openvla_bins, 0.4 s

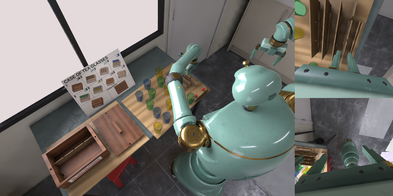R 659 -218 975, 4 52 86, 89 37 -27, 110. L 295 -181 1224, 4 52 85, 74 -59 32, 22. Base. Camera 1066, -5 -52 -85

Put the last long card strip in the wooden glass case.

128 128 128 128 128 128 255 127 133 142 128 128 128 51 128 128 128
